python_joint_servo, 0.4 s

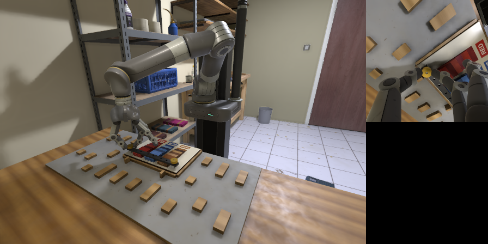R joints -41 55 -75 104 33 83 144, 584 -91 72, 0 0 -100, -77 64 0, 20, tips 0 -23 175, 30 94 177, 0 20 178, -30 103 172. Torso joints 664. Base. Camera 1014 457 408, -79 -51 -35, -53 85 -3
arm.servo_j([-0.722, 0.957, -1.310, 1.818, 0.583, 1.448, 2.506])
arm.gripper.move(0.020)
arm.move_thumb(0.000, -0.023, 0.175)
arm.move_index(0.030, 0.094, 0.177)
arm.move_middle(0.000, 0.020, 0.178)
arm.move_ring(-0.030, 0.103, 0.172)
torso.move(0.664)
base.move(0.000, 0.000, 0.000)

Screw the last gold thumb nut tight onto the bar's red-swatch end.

arm.servo_j([-0.723, 0.957, -1.311, 1.818, 0.583, 1.448, 2.507])
arm.gripper.move(0.028)
arm.move_thumb(0.000, -0.028, 0.176)
arm.move_index(0.030, 0.093, 0.177)
arm.move_middle(0.000, 0.024, 0.178)
arm.move_ring(-0.030, 0.107, 0.171)
